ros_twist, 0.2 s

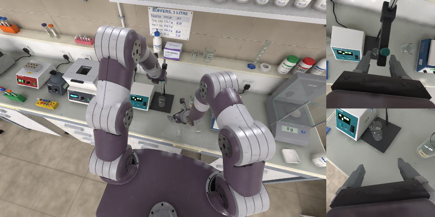R 442 32 135, 45 42 -79, 68 -73 0, 94. L 558 160 289, 43 -9 -90, -3 -100 9, 52. Camera 10 17 885, 52 12 -85, 23 -97 0

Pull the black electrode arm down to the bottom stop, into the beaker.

right_twist: {linear: {x: 0.000, y: 0.000, z: 0.000}, angular: {x: 0.00, y: 0.00, z: 0.00}}
right_gripper: {position: 0.094}
left_twist: {linear: {x: 0.002, y: -0.003, z: 0.000}, angular: {x: 0.00, y: 0.00, z: 0.00}}
left_gripper: {position: 0.052}
